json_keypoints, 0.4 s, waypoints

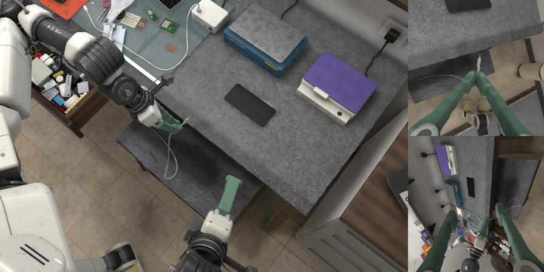R 491 44 611, 47 51 -72, -60 -42 -68, 82. L 476 326 402, 40 -25 -88, -4 -97 26, 1. Camera 406 -79 1416, 12 32 -94, 91 -41 -2
{"right": {"points": [434.6, -16.8, 697.9, 521.5, 65.4, 646.2, 460.5, 23.1, 576.5]}, "left": {"points": [428.7, 355.9, 508.5, 475.7, 315.7, 405.2, 476.5, 335.9, 399.8]}}

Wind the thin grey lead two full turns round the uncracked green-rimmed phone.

{"right": {"points": [441.0, -27.8, 703.0, 536.2, 51.2, 666.8, 477.3, 34.0, 595.9]}, "left": {"points": [451.2, 318.0, 569.5, 504.5, 269.1, 473.2, 514.1, 286.6, 471.7]}}
